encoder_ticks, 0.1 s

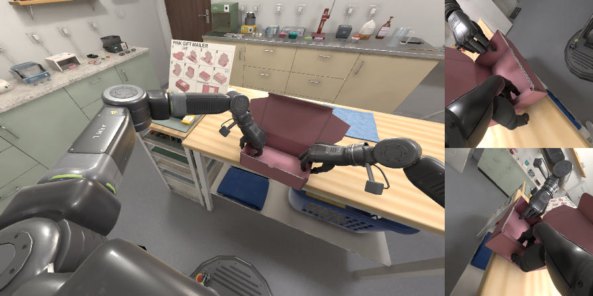R joints 71 46 -71 97 98 -53 -44, 499 -98 900, 16 14 -98, 12 98 16, 4, tips 17 34 124, 22 53 123, 5 52 70, -10 43 56, -22 42 51. L joints 93 35 -100 84 108 -57 -57, 525 114 873, 16 17 -97, 10 98 18, 29, tips 15 -16 124, 15 -77 125, 6 -44 75, -10 -40 66, -22 -39 60. Torso joints 265. Base. Head 24 44. Camera 98 34 1354, 61 29 -74, 41 -91 -3
2861,2566,1241,3155,3165,1443,1553,4,17,34,124,22,53,123,5,52,70,-10,43,56,-22,42,51,3112,2443,906,3002,3278,1398,1403,29,15,-16,124,15,-77,125,6,-44,75,-10,-40,66,-22,-39,60,265,0,0,2048,2322,2549

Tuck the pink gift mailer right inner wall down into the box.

2808,2589,1282,3151,3232,1482,1474,0,18,51,117,19,43,118,6,48,69,-10,43,56,-22,42,51,3109,2439,896,2998,3269,1396,1406,28,15,-16,124,16,-75,125,6,-44,75,-10,-40,65,-22,-39,60,265,0,0,2048,2322,2549
